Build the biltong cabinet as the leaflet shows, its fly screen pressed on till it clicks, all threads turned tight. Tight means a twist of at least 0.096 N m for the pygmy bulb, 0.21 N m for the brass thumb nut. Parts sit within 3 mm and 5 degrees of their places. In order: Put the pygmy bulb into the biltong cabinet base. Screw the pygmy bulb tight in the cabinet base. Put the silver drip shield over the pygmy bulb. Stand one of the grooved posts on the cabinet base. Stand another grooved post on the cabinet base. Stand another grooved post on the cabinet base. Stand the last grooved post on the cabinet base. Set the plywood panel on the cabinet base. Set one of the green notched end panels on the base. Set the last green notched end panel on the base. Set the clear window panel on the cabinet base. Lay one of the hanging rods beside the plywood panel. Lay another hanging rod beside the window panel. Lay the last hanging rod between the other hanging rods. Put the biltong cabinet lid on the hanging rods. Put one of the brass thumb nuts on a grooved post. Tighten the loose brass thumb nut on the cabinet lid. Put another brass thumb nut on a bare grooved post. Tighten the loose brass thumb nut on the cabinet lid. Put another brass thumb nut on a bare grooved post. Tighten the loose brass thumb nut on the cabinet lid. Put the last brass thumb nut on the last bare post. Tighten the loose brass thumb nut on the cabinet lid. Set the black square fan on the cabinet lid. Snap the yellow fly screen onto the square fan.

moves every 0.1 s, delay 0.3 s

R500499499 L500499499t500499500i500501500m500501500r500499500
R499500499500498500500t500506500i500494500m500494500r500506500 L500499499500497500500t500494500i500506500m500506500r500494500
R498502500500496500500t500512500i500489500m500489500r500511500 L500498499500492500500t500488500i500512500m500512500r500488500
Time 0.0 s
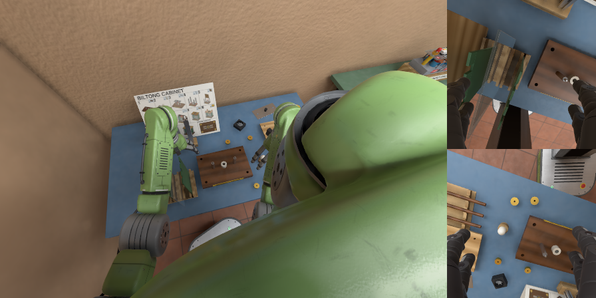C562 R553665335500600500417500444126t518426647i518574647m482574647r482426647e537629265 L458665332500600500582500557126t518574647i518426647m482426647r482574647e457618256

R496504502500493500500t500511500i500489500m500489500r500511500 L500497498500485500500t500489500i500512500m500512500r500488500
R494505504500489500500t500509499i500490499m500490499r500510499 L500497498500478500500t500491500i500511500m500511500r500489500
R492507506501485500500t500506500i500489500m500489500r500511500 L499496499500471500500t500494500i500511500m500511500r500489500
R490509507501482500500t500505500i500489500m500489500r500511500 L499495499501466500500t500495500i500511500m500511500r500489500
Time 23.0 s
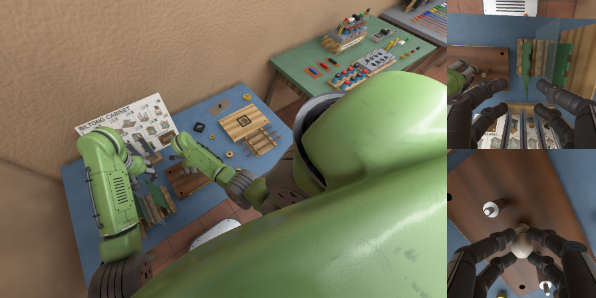C562 R464711339500600500494500600012t518486646i518514647m482515647r482486647e521633289 L431653304500600500417500444036t518526646i518474646m482474646r482526646e453613233

R501501499t500506497i500490496m500491496r500510495
Rt500520489i500471482m500471482r500530481
Rt500527484i500462473m500463474r500538472
Rt500525484i500463472m500464473r500537472
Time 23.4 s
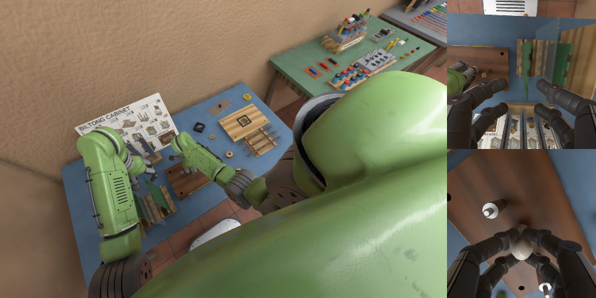C562 R464711339500600500494500600004t518490647i518509647m482510647r482491648e521633289 L431653304500600500417500444036t518526646i518474646m482474646r482526646e453613233

Rr500537473
Rt499524485i500463473m500464474r500537472
R500498499500504500500t499496503i500501502m500502503r500499502
R500498499500523500500t499499503i500498502m500499502r500501502
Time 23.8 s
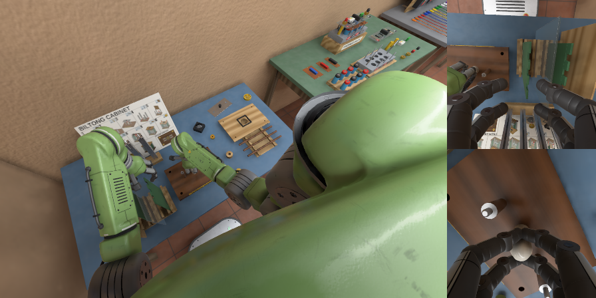C562 R464712339500600500494500600000t519496644i518506645m482505644r482495645e521633289 L431653304500600500417500444036t518526646i518474646m482474646r482526646e453613233

R500499499500544501500
R501500499500554501500t499505498i500490496m500491496r500510496
R500501499500556500500t499520488i500469480m500469481r500531480
R500501499500557500500t499532477i500455462m500455463r500545462
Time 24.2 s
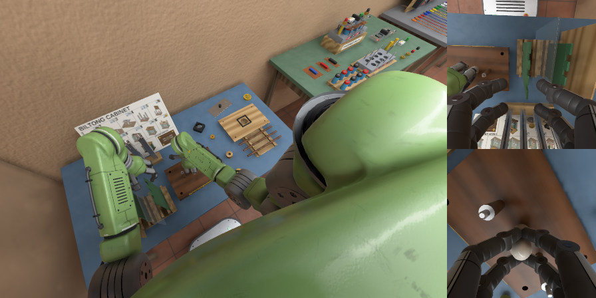C562 R464711339501600500507500600000t519494646i518507647m482507647r482494647e521633289 L431653304500600500417500444036t518526646i518474646m482474646r482526646e453613233

R500500499500556500500t499535473i500451455m500452456r500548455
R500499499500556500500i500452456
R500499499500557500500m500453457
R500499499501556500500t499533475
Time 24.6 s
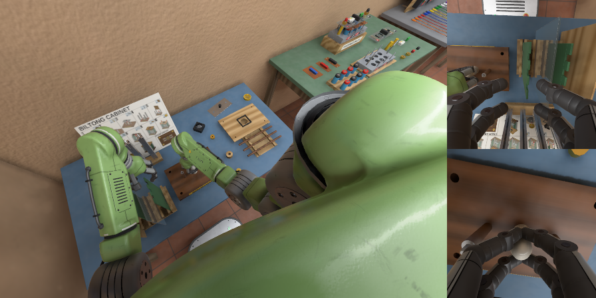C562 R464712339500600500577500563000t519496645i518505646m482505646r482496646e521634289 L431653304500600500417500444036t518526646i518474646m482474646r482526646e453613233

R500499499501556500500r500547456
R500499500500556500500
R500499500500557500500
R500499500500557500500
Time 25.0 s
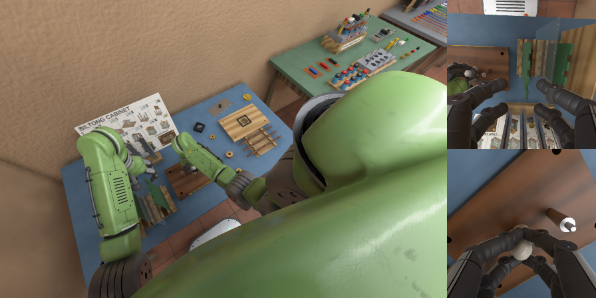C562 R464712339500600500599500486000t519496645i518505646m482505646r482496646e522635289 L431653304500600500417500444036t518526646i518474646m482474646r482526646e453613233

R501499500500556500500
R501499500500556500500
R500498500501556500500
R501498499501557500500
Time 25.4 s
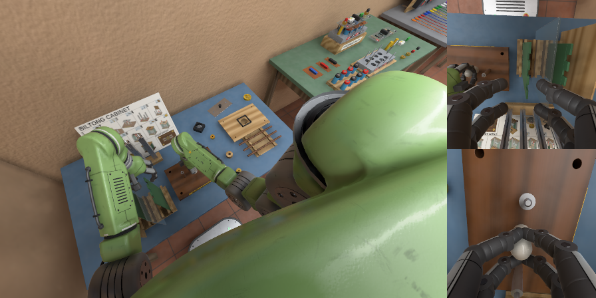C562 R464712339500600500557500418000t519497645i518505646m482505646r482496646e522636289 L431653304500600500417500444036t518526646i518474646m482474646r482526646e453613233

R501498499500557500500
R501498500500556500500
R501498499500556500500
R501498499500557500500
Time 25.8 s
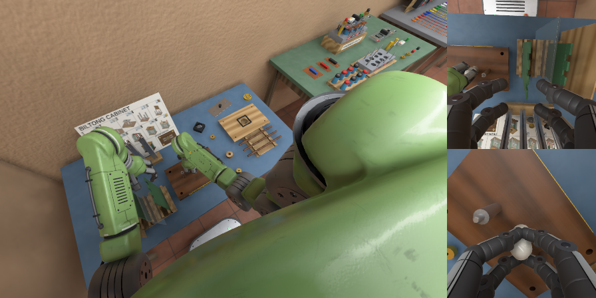C562 R464712339500600500478500402000t519497645i518505646m482505646r482496646e522637288 L431653304500600500417500444036t518526646i518474646m482474646r482526646e453613233

R501498499500557500500
R501498499500556500500
R501498499500556500500
R501498499500557500500
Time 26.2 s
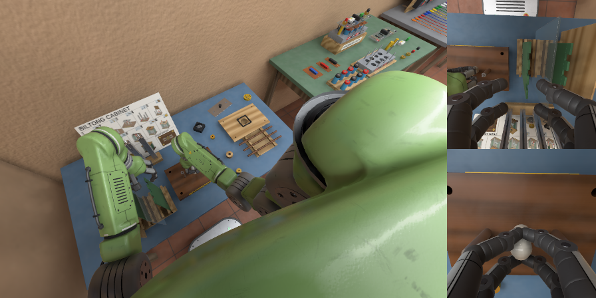C562 R464712339500600500413500450000t519497645i518505646m482505646r482496646e522638288 L431653304500600500417500444036t518526646i518474646m482474646r482526646e453613233

R501498499500557500500
R501498499500556500500
R501498499500552500500i500452457m500454459r500547457
R501498499500534500500t499523484i500462471m500464472r500537471
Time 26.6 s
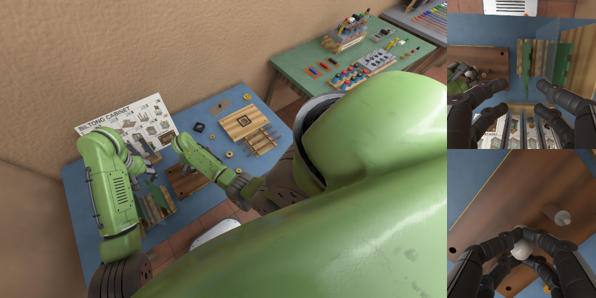C562 R464712339500600500405500530000t519497645i518505646m482505646r482496646e522638288 L431653303500600500417500444036t518526646i518474646m482474646r482526646e453613233

Rt499503496i500488491m500489492r500511491
Rt499488501i500510499m500510500r500489499
Rt499487502i500513500m500513501r500487500
Rt499487503i500514502m500513502r500486502
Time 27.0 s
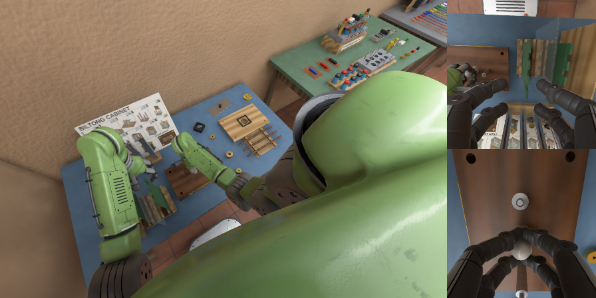C562 R464712339500600500446500584000t519496645i518506646m482505646r482496646e522639289 L431653303500600500417500444036t518526646i518474646m482474646r482526646e453613233

Ri500510502r500489502
Rt500498501i500503501m500503501r500497501
Ri500499500
R500499500t500501500r500502500
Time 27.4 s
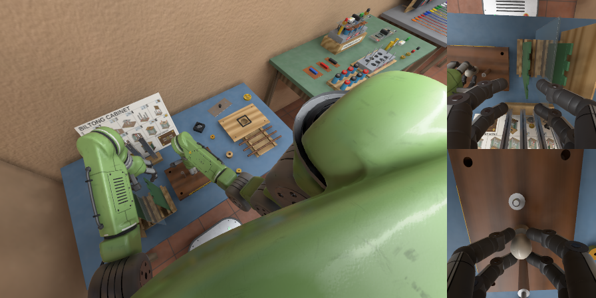C562 R464712339500600500448500585017t518484646i518516646m482516646r482484646e522639289 L431653304500600500417500444036t518526646i518474646m482474646r482526646e453613233

R500498499501497500500m500499500
R500498499501477500500
R501499499500456500500
R501499499500446500500
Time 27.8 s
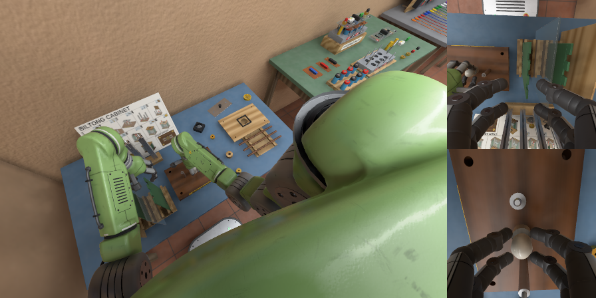C562 R464712339500600500447501585021t518482647i518519647m482519647r482481647e522639289 L431654304500600500417500444036t518526646i518474646m482474646r482526646e453613233

R501499499500444500500
R500499500500444500500
R500500500499444500500
R501500499499443500500
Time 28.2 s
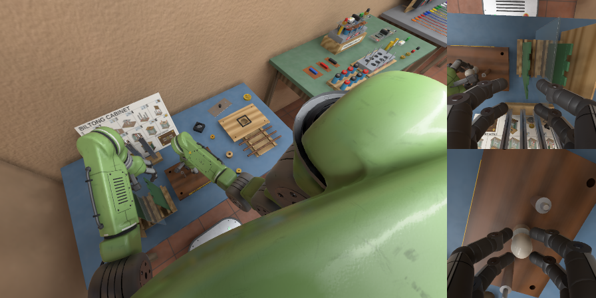C562 R464711339500600500412500547021t518482647i518518647m482518647r482482647e522638289 L431653304500600500417500444036t518526646i518474646m482474646r482526646e453613233

R501499499500444500500
R501499499500444500500
R500499499500444500500
R500499499500443500500
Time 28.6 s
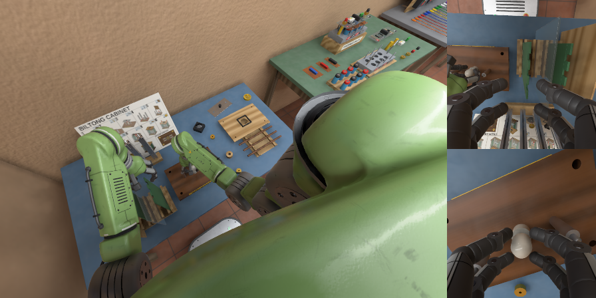C562 R464711339500600500406500467021t518482647i518518647m482518647r482482647e522638289 L431653304500600500417500444036t518526646i518474646m482474646r482526646e453613233

R500500499500443500500
R500500499500444500500
R501499499500444500500
R501499499500444500500
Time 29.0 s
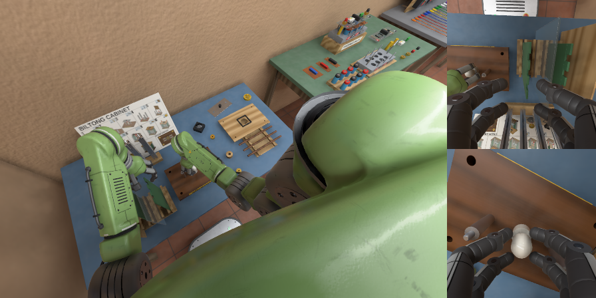C562 R464711339500600500461500408021t518482647i518518647m482518647r482482647e522637289 L431653304500600500417500444036t518526646i518474646m482474646r482526646e453613233

R501499500500443500500
R500500499500443500500
R500499499500444501500
R501500499500444500500
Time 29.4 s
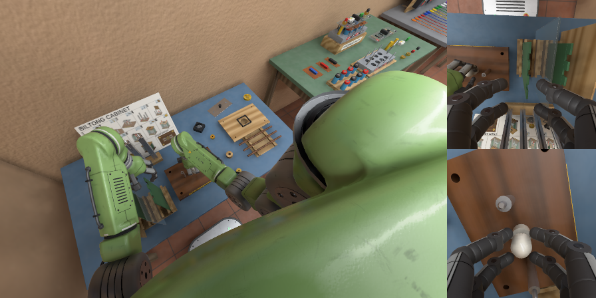C562 R464711339500600500541500409021t518482647i518518647m482518647r482482647e522636289 L431653304500600500417500444036t518526646i518474646m482474646r482526646e453613233

R501499500500444500500
R500499500500444500500
R500499500500444500500
R501499499500444500500
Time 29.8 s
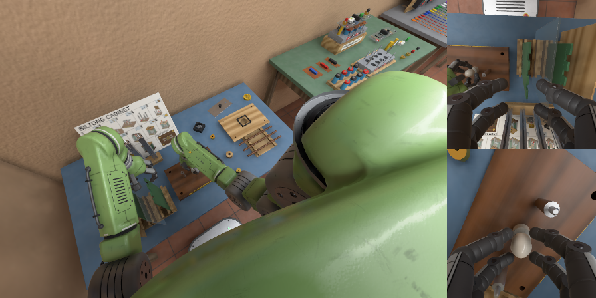C562 R464711339500600500595500468021t518482647i518518647m482518647r482482647e522636289 L431653304500600500417500444036t518526646i518474646m482474646r482526646e453613233

R501500499500444500500
R501500499500443500500
R500499499500443500500
R500499499499443500500
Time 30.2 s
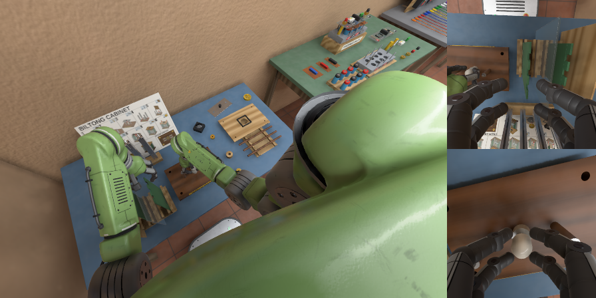C562 R464711339500600500588499548021t518482647i518518647m482518647r482482647e521635289 L431653304500600500417500444036t518526646i518474646m482474646r482526646e453613233

R501499500499448500500t500504500i500497500m500496500r500503500
R501500500500467500500t500506500i500495500m500494500r500505500
R501501499t500506500i500495500m500494500r500505500
R500501499500498501500t500506500i500495500m500494500r500505500
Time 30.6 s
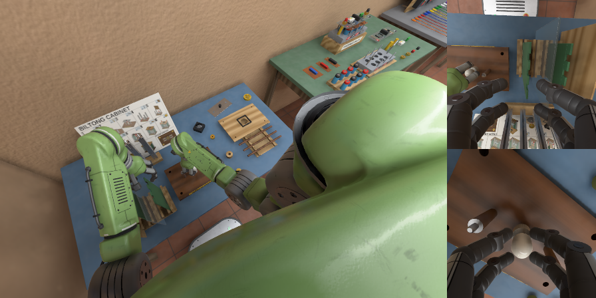C562 R464711339500600500523500597021t518482647i518518647m482518647r482482647e521633289 L431653304500600500417500444036t518526646i518474646m482474646r482526646e453613233

Rt500506500i500495500m500494500r500505500
R500500499500500500500t500506500i500495500m500494500r500505500
Rt500501499i500494500m500493499r500506500
R501501499i500494500r500503500
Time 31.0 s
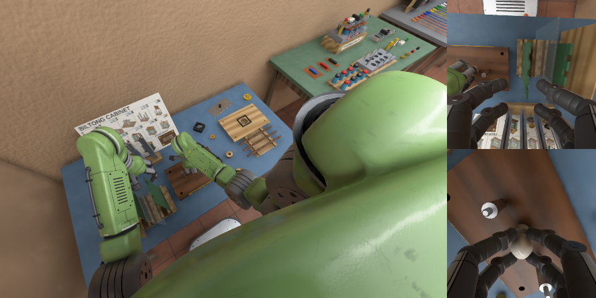C562 R464712339500600500494500600009t518489647i518513647m482512647r482487647e521633289 L431653304500600500417500444036t518526646i518474646m482474646r482526646e453613233

Rt500510495i500489494m500486493r500512494
Rt500525487i500470480m500468479r500531480
Rt500535476i500457463m500455461r500545463
Rt499533476i500457463m500456461r500543464
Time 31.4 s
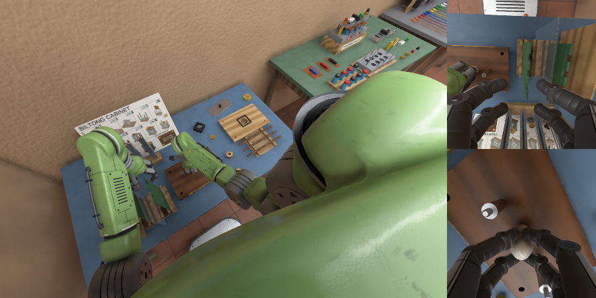C562 R464712339500600500494500600002t519491647i518509648m482508648r482491648e521633289 L431653304500600500417500444036t518526646i518474646m482474646r482526646e453613233

Rt499526482i500463472m500462471r500536473
R500498499500504500500t499529479i500458466m500458465r500540467
R500498499500523500500t499532475i500455460m500455459r500543461
R500499499500544500500
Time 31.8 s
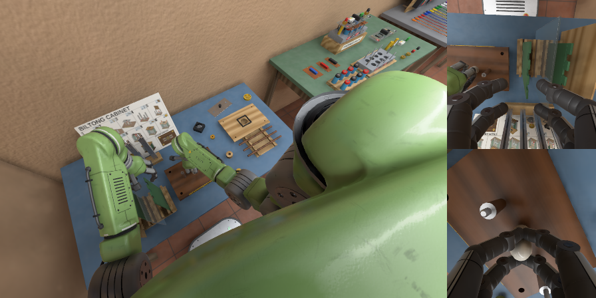C562 R464712339500600500494500600000t519498645i518507645m482504645r482495645e521633289 L431653303500600500417500444036t518526646i518474646m482474646r482526646e453613233

R500498499500554500500
R500498499500556500500r500543462
R500498499501556500500
R500498499501556500500
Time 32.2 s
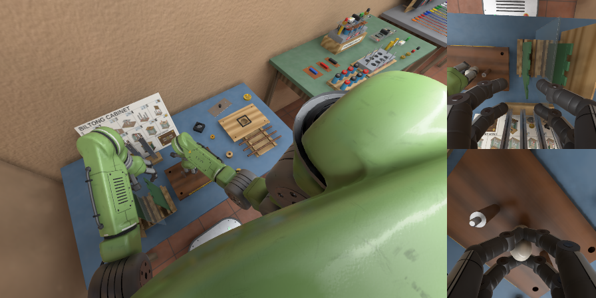C562 R464713339500600500526500597000t519498645i518506645m482504645r482495644e521634289 L431653304500600500417500444036t518526646i518474646m482474646r482526646e453613233

R500498499500557500500
R500498499500557500500
R500498499500556500500
R500498499501556500500
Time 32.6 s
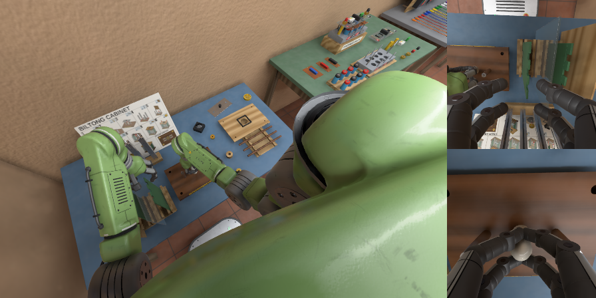C562 R464713339500600500588500547000t519498644i518506645m482504645r482495644e521635289 L431653304500600500417500444036t518526646i518474646m482474646r482526646e453613233

R500498500501557500500
R500498500500557500500
R500498500500556500500
R500497500501556500500
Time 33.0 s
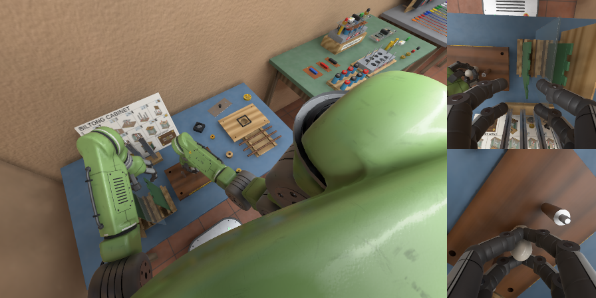C562 R464713339500600500594500467000t519498644i518506645m482504645r482495645e522636289 L431653304500600500417500444036t518526646i518474646m482474646r482526646e453613233

R500497500501557500500
R501497500500556500500
R501497500500556500500
R501497500501557500500
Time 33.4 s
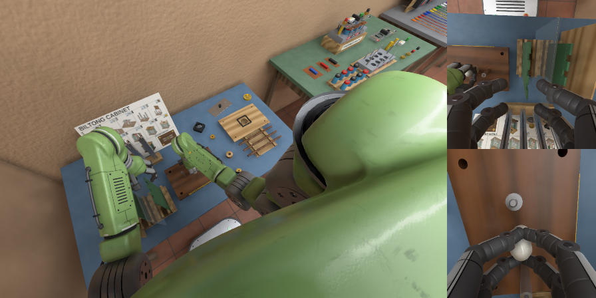C562 R464713339500600500539500408000t519498645i518506645m482504645r482495645e522637289 L431653304500600500417500444036t518526646i518474646m482474646r482526646e453613233

R501497499501557500500
R501497499500557500500
R501497499500557500500
R501497499500556500500
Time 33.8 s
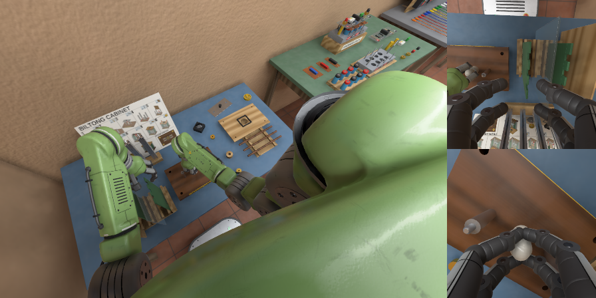C562 R465713339500600500459500409000t519498644i518506645m482504645r482495645e522637289 L431653304500600500417500444036t518526646i518474646m482474646r482526646e453613233

R501497499501556500500
R501497499501556500500
R501497499500556501500
R501497499500557501500
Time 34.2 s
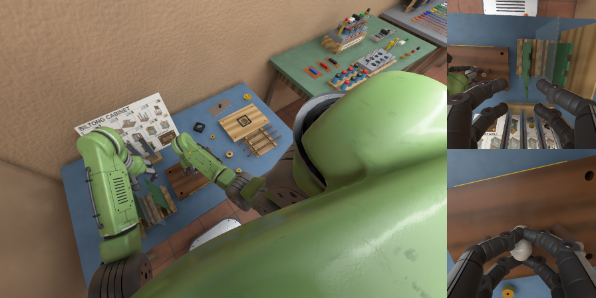C562 R464713339500600500405500469000t519498645i518506645m482504645r482495645e522638288 L431653303500600500417500444036t518526646i518474646m482474646r482526646e453613232

R501496499500557500500
R501496499500553500500t499531476i500455461m500455460r500543463
R500497499500533500500t499522484i500465474m500465473r500533475
R500497499501512500500t499502497i500489493m500490493r500509494
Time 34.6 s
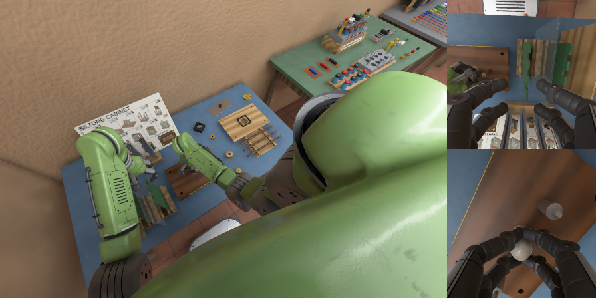C562 R465713339500600500413500549000t519498644i518506645m482504645r482495645e522638288 L431653303500600500417500444036t518526646i518474646m482474646r482526646e453613232

Rt499487502i500509501m500511501r500490502
R500497498500500500500t499486502i500512501m500513501r500488502
Rt499487502i500512502m500513502r500487502
Rt499492501i500507501r500489501
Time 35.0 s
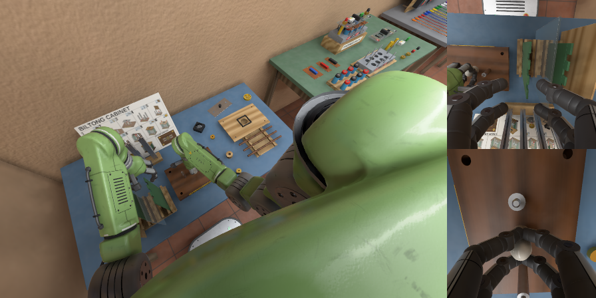C562 R464713339500600500448500585000t520496644i518506645m482505645r482494645e522639288 L431653303500600500417500444036t518526646i518474646m482474646r482526646e453613232

Rt500498500m500503500r500496500
Rr500500501
R501499500t500501500r500502500
R501498500500497500500t500501500
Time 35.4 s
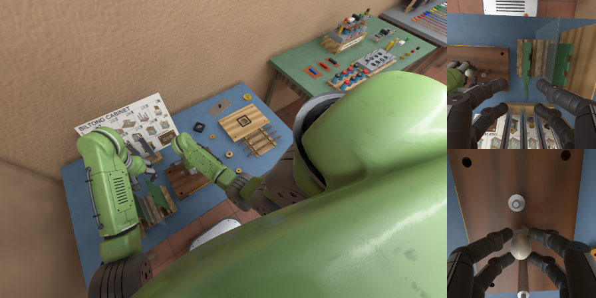C562 R464712339500600500448500585020t519481646i518518646m482518647r482481647e522639289 L431653304500600500417500444036t518526646i518474646m482474646r482526646e453613233

R501498499500479500500
R501499499500459500500i500499500
R501499499500449500500
R501499499500448500500
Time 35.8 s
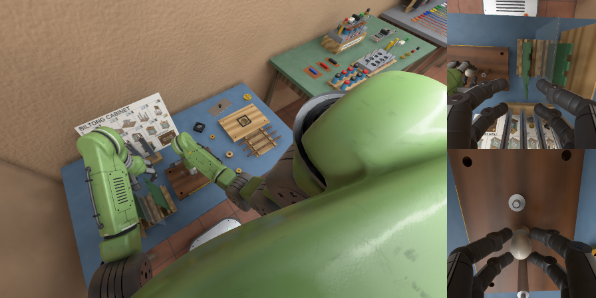C562 R464712339500600500446500584021t519482646i518519647m482518646r482481647e522639289 L431654304500600500417500444036t518526646i518474646m482474646r482526646e453613233

R501500499500447500500
R500499500500447500500
R500499500500447500500
R500500499500448500500
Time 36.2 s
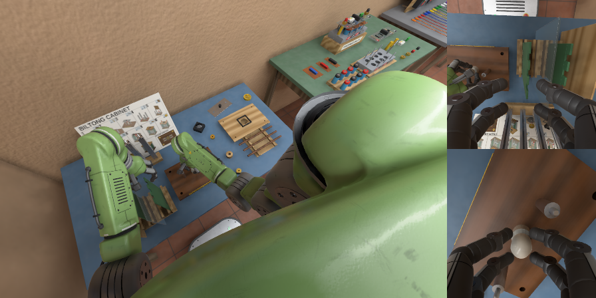C562 R464712339500600500406500533020t519482646i518518647m482518646r482482647e522638289 L431653304500600500417500444036t518526646i518474646m482474646r482526646e453613233

R501500499500448500500
R501499499500447500500
R500499499500447500500
R500499500500447500500
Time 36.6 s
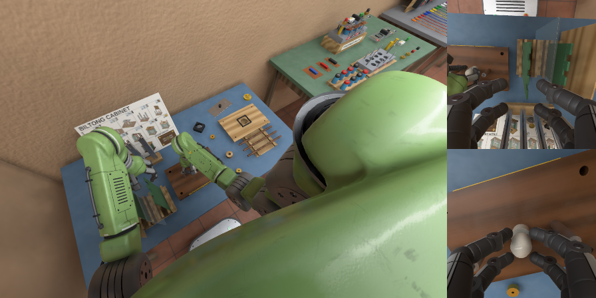C562 R464712339500600500409500458020t519482646i518518647m482518646r482482647e522638289 L431653304500600500417500444036t518526646i518474646m482474646r482526646e453613233

R501500499500448500500
R501499499500448500500
R500499499500447500500
R501499499500447500500
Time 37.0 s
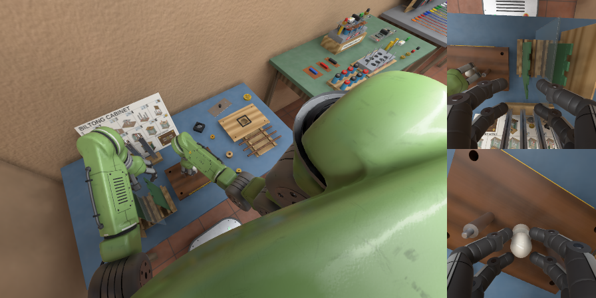C562 R464712339500600500465500406020t519482646i518518647m482518646r482482647e522637289 L431653304500600500417500444036t518526646i518474646m482474646r482526646e453613233

R501499499500448500500
R500499500500448500500
R500499500500448500500
R501500499500451500500t500502500i500497500m500498500r500503500
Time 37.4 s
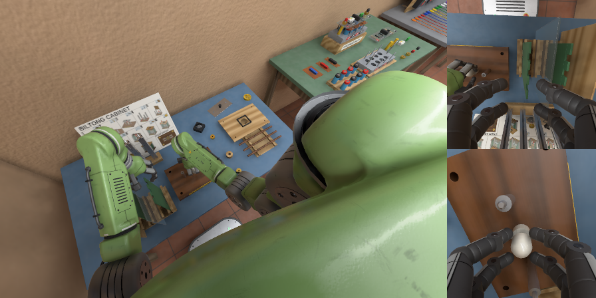C562 R464712339500600500540500408020t519482646i518518647m482518646r482482647e522637289 L431653304500600500417500444036t518526646i518474646m482474646r482526646e453613233

R501501499500469500500t500505500i500495500m500496500r500505500
R500500499501488500500i500495500r500505500
R500500500t500505500i500495500m500496500r500505500
R501501499t500505500i500495500m500496500r500505500
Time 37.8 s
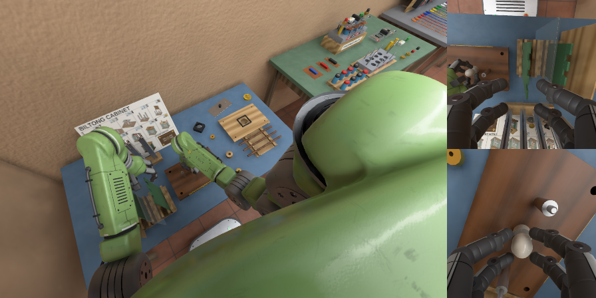C562 R464712339500600500592499460019t519482646i518517647m482518646r482482647e521636289 L431653304500600500417500444036t518526646i518474646m482474646r482526646e453613233

R501501499t500505500i500495500m500496500r500505500
R501501499t500505500i500495500m500496500r500505500
Rt500499500i500494500m500496500r500506500
Rt500499500m500495500
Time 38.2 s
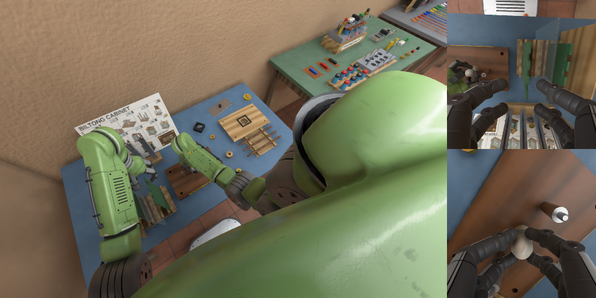C562 R464712339501600501596500470007t519489646i518511647m482513646r482488647e521636289 L431653304500600500417500444036t518526646i518474646m482474646r482526646e453613233

Rt500514493i500480489m500481491r500520489
Rt500529483i500463473m500465476r500537473
Rt500533478i500457464m500459467r500543464
Rt499525485i500464474m500468477r500536474
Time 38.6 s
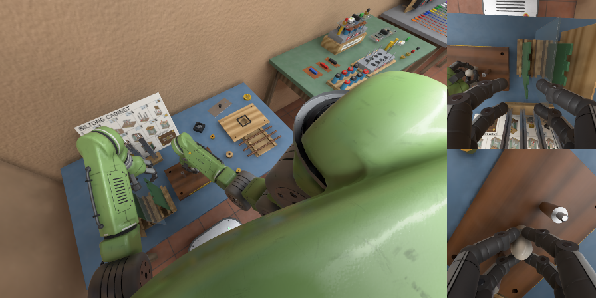C562 R464713339501600501595500470001t519490647i518508648m482509647r482492648e521636289 L431653304500600500417500444036t518526646i518474646m482474646r482526646e453613233

Rr500535475
hold
R500498500
R500497500
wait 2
